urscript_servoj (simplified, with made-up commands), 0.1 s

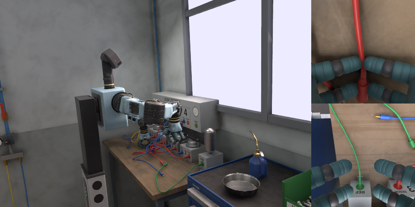R joints 74 89 -83 138 84 -84 -41, 321 -299 201, -1 1 -100, 0 100 1, 24, tips 19 -20 109, 19 20 109, -19 20 109, -19 -20 110. L joints 33 61 -70 109 53 -69 30, 364 262 -7, 1 0 -100, -94 35 -1, 0, tips 19 8 108, 19 -9 108, -19 -12 107, -19 11 107. Torso joints 825. Base. Camera -325 -1436 674, 42 89 -17, 90 -44 -7
right: servoj([1.2922, 1.5531, -1.4548, 2.4041, 1.4581, -1.4691, -0.7181])
right: rq_move(201)
right: set_thumb([0.019, -0.020, 0.109])
right: set_index([0.019, 0.020, 0.109])
right: set_middle([-0.019, 0.020, 0.109])
right: set_ring([-0.019, -0.020, 0.110])
left: servoj([0.5680, 1.0571, -1.2261, 1.8998, 0.9240, -1.2054, 0.5216])
left: rq_move(254)
left: set_thumb([0.019, 0.008, 0.108])
left: set_index([0.019, -0.009, 0.108])
left: set_middle([-0.019, -0.012, 0.107])
left: set_ring([-0.019, 0.011, 0.107])
set_torso([0.825])
set_base([0.000, 0.000, 0.0000])

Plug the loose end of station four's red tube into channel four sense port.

right: servoj([1.2923, 1.5553, -1.4546, 2.4059, 1.4583, -1.4687, -0.7185])
right: set_index([0.019, 0.021, 0.109])
right: set_ring([-0.019, -0.020, 0.109])
left: servoj([0.6249, 1.1516, -1.1731, 2.0631, 1.0113, -1.3252, 0.5161])
left: rq_move(255)
left: set_thumb([0.019, -0.008, 0.092])
left: set_index([0.019, 0.015, 0.081])
left: set_middle([-0.019, 0.011, 0.083])
left: set_ring([-0.019, -0.012, 0.082])
set_base([0.000, 0.000, -0.0002])
